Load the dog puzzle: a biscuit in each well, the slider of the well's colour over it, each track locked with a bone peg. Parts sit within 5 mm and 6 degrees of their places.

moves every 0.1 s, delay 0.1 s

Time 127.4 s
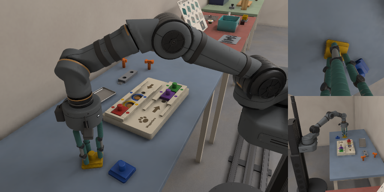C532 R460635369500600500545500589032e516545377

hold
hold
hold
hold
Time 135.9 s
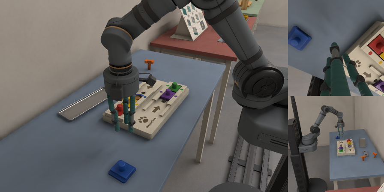C532 R485623386500600501419499559037e536520386

R499509452500487500500
R500508456500488500500
R500506466499490500500
R499503478499493500500
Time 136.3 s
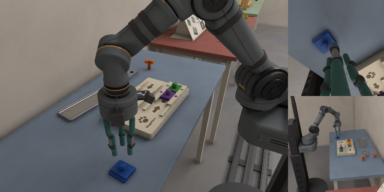C532 R485627363500600501408500539037e534524372

R499501489
hold
hold
hold
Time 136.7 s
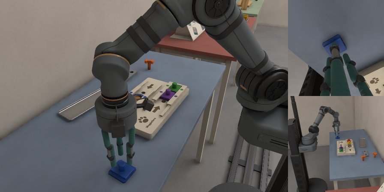C532 R485628358500600500406500535037e534524371

R500507500
R500514500
R500517500
R500515500
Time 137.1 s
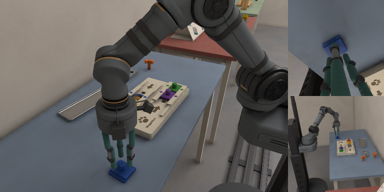C532 R485632358500600500406500535037e532526370

R500510500
R500506500
R499502500500499501500
hold
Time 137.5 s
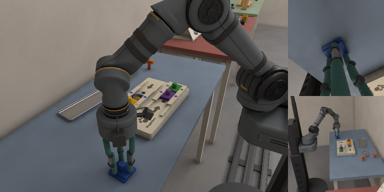C532 R485636359500600500406500535037e531527370

R500500499500500500500
R501500500500500500479
R500500500
hold
